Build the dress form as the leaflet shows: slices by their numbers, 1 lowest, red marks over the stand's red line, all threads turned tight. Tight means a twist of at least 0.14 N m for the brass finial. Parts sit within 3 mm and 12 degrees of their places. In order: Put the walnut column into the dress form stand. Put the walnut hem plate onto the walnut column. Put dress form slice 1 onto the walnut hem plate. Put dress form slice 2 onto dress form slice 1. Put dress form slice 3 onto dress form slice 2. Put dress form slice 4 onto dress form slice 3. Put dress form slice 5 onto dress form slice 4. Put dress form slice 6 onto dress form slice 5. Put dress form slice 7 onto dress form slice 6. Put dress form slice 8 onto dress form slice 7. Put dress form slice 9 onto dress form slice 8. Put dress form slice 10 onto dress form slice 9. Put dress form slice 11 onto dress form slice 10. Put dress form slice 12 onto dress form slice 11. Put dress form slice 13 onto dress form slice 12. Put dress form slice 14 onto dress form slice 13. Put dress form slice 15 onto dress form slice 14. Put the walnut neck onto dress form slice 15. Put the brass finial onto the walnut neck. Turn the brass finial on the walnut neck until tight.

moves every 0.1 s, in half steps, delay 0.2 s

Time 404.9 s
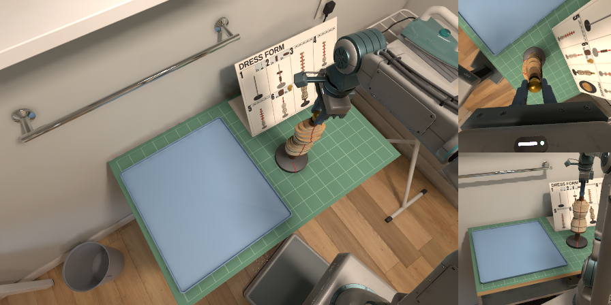C567 R562647337500600500503500600026e592578256

R498504504500600500500
R497504501498584499500
R497504501497558501500
R497504501499526502500
hold
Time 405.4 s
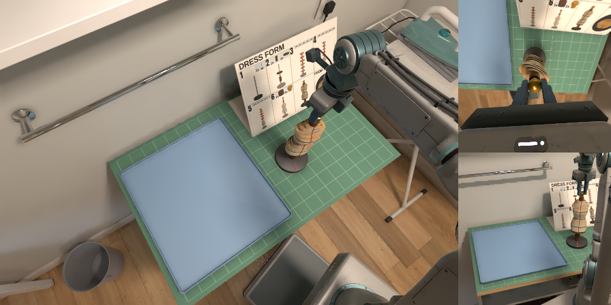C567 R562647337501600500580499560026e588578254

hold
R497504501500498500513
hold
hold
hold
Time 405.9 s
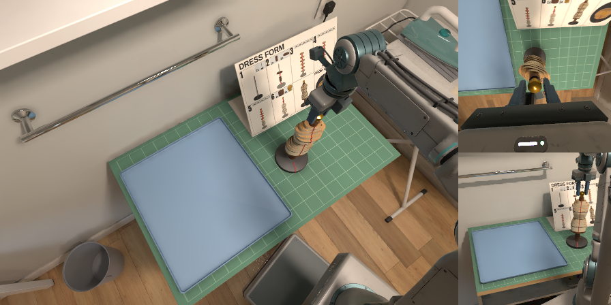C567 R562647337501600500584499555039e588578254

R500500500499498502500
R500500500500486500500
R502500501500468500500
R500500500500438500500
R500500500500408500500e517502506
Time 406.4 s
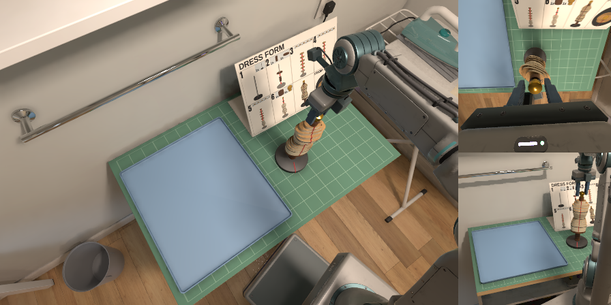C567 R561648337500600500579500561039e588578255

R500500500500394500500
R500498500502392501500
R498498499502392501500
R498500499501394498500
R502500501501410498500e519506507
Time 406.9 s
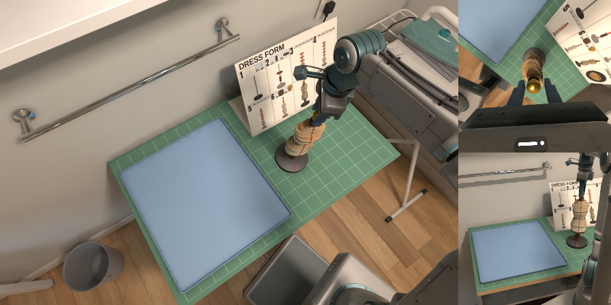C567 R561647337500600500504500600039e591578256

R500500500500430500500
R503498499500460500500
hold
hold
hold
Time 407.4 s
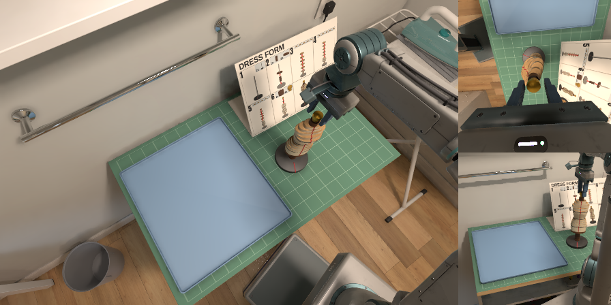C567 R562647337500600500444500583039e595579257

R501500498500500500461
hold
hold
R498500499500504500500
R498500499500514500500
R498500499500524500500
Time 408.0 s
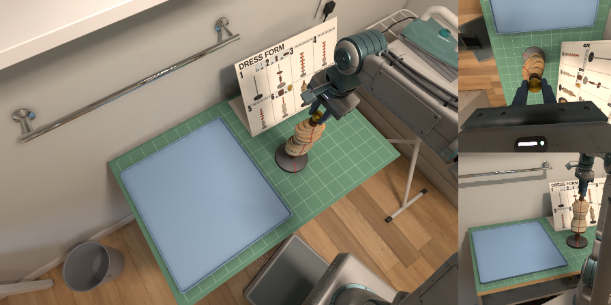C567 R562647337500600500444500583026e595579256

R498500499500532500500
R498500499499536502500
R498500499499536502500
R498500499498536499500
R498500499498538499500
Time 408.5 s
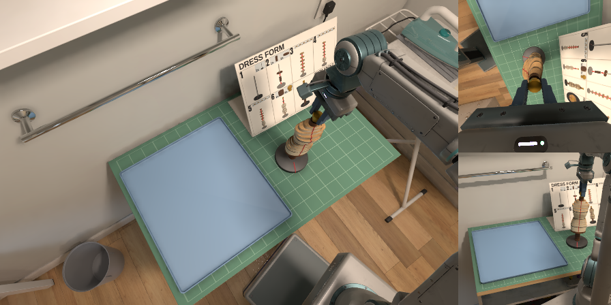C567 R562647337500600500464500593026e593578256

R500500500499538502500
R498500499499538502500
R498500499500538500500
R498500499500538500500
R498500499499538502500
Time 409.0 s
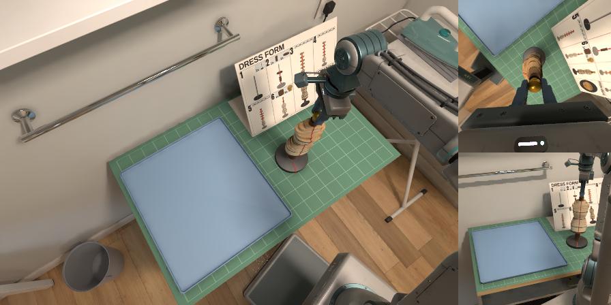C567 R562647337500600500498500600026e592578255

R498500499499540502500e501500503
R500500500500538500500
R500500500500526500500
hold
hold
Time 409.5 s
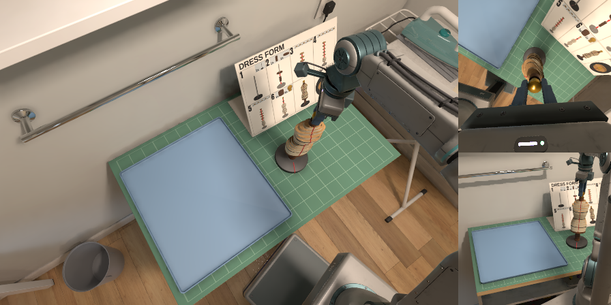C567 R562647337500600500530500595027e591578255

R500500500500504500516
hold
R500500500500502500500
hold
hold
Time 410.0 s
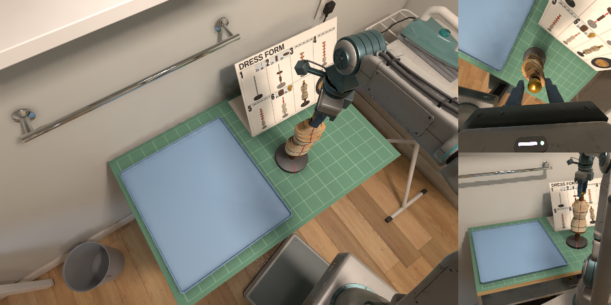C567 R562647337500600500535500594043e591578255

hold
R502480501500500500527
R502460496
R504448478
R511448456
R518462428
R521480408
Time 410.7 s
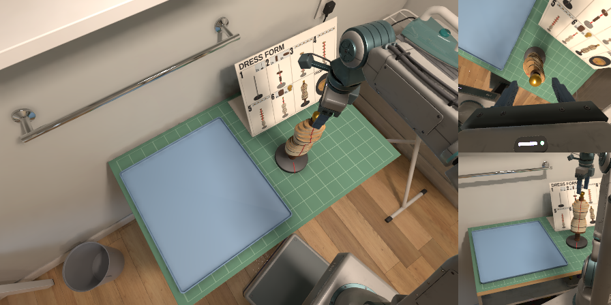C567 R562640335500600500535500594070e590577252

R520494405
R520500414
R518504428
R514504440
R510502458
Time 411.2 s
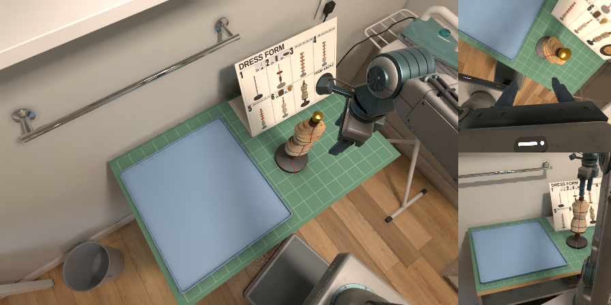C567 R567635313500600501535499594070e590569229

R507502472
hold
R502500496
hold
hold
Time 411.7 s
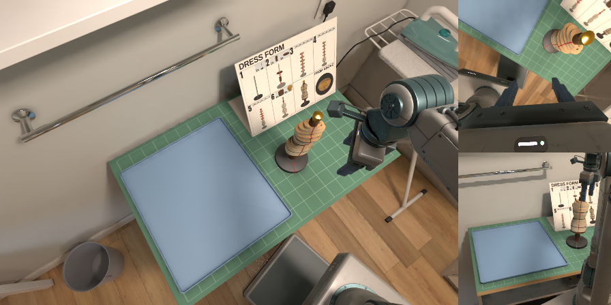C567 R570636303500600500535500594070e589568218

hold
hold
hold
hold
hold
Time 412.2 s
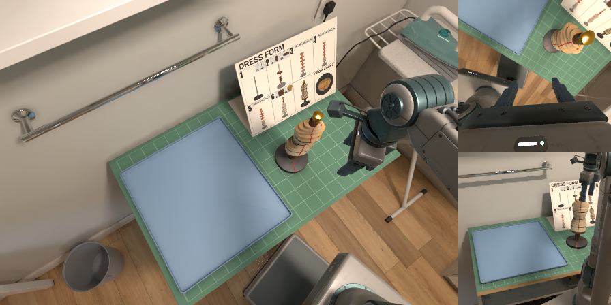C567 R570636303500600500535500594070e589568218

hold
hold
hold
hold
hold
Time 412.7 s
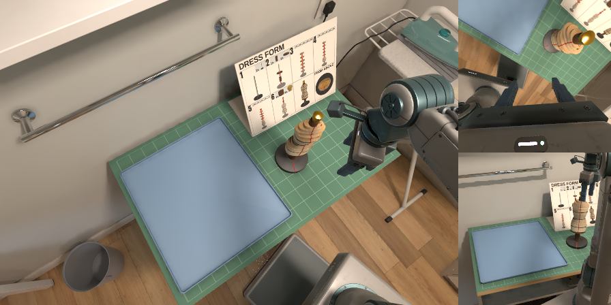C567 R570636303500600500535500594070e589568218

done
